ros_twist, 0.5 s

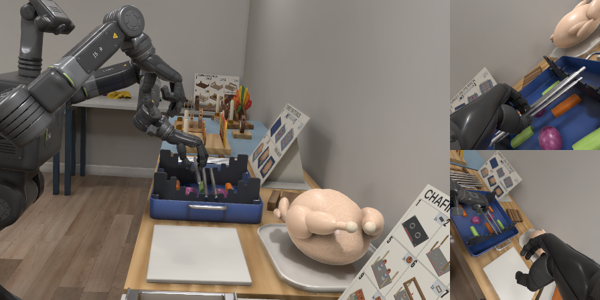R 423 -294 1182, 0 0 -100, 90 43 0, 32, tips 15 23 124, 23 71 125, 7 70 126, -10 40 66, -21 39 60. L 524 34 961, 34 2 -94, -94 4 -34, 7, tips 15 -36 124, 21 -59 125, 5 -58 125, -12 -56 121, -28 -55 109. Base. Camera 488 -1456 1349, 8 97 -21, 99 -6 8

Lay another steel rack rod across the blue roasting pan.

right_twist: {linear: {x: -0.001, y: 0.000, z: 0.000}, angular: {x: 0.00, y: 0.00, z: 0.00}}
right_gripper: {position: 0.032}
right_thumb: {thumb_x: 0.000, thumb_y: 0.000, thumb_z: 0.000}
right_index: {index_x: 0.000, index_y: 0.000, index_z: 0.000}
right_middle: {middle_x: 0.000, middle_y: 0.000, middle_z: 0.000}
right_ring: {ring_x: 0.000, ring_y: 0.000, ring_z: 0.000}
right_little: {little_x: 0.000, little_y: 0.000, little_z: 0.000}
left_twist: {linear: {x: -0.001, y: -0.002, z: -0.004}, angular: {x: 0.00, y: 0.00, z: 0.00}}
left_gripper: {position: 0.000}
left_thumb: {thumb_x: 0.000, thumb_y: 0.000, thumb_z: 0.000}
left_index: {index_x: 0.000, index_y: 0.000, index_z: 0.000}
left_middle: {middle_x: 0.000, middle_y: 0.000, middle_z: 0.000}
left_ring: {ring_x: 0.000, ring_y: 0.000, ring_z: 0.000}
left_little: {little_x: 0.000, little_y: 0.000, little_z: 0.000}
cmd_vel: {linear: {x: 0.000, y: 0.000}, angular: {z: 0.000}}
